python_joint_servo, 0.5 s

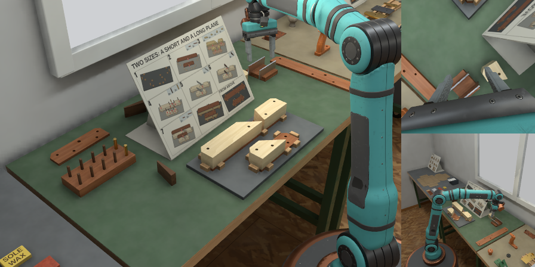R joints 55 11 88 1 96 5, 444 -529 956, -13 22 -97, 86 50 0, 74. Base. Camera 340 978 1730, 17 -79 -60, -98 -20 -1
arm.servo_j([0.951, 0.192, 1.533, 0.022, 1.671, 0.092])
arm.gripper.move(0.074)
base.move(0.000, 0.000, 0.000)

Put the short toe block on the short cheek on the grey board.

arm.servo_j([0.836, 0.290, 1.436, -0.053, 1.752, -0.155])
